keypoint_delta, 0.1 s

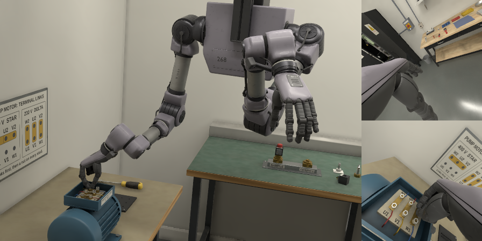R -279 667 1518, 0 100 -1, -98 0 18, 0, tips 15 40 124, 21 54 125, 5 56 124, -12 42 56, -28 39 51. L 271 284 1053, 0 100 0, -24 0 97, 96, tips 15 12 123, 26 -105 124, 5 -106 125, -16 -106 122, -40 -102 103. Base. Camera 883, 2 26 97, 100 -7 0

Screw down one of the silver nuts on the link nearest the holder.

R499500499491500496505500506t503517493i499490496m500493496r500499501l500500500 L500500500499501500499501500 B500500500
